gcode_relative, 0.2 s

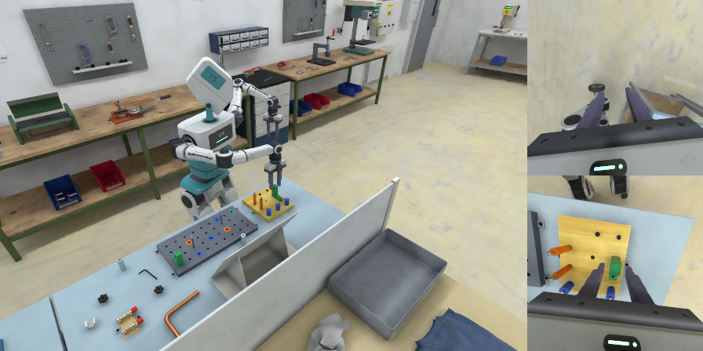R 487 54 107, 0 -1 -100, 27 96 -1, 50. L 202 470 183, 0 0 -100, 98 17 0, 50. Base. Camera 1253 -1160 1147, -47 68 -56, 83 56 -2

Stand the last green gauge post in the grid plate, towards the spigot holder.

T1 G91 G1 X-0.4 Y0.0 Z-18.2
